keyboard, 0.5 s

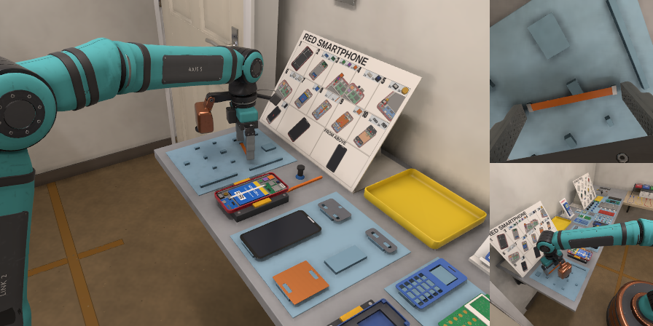R -2 572 914, 2 100 -8, 24 -8 -97, 106. Camera 594, 0 57 82, 100 0 0

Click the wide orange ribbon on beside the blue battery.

> f2
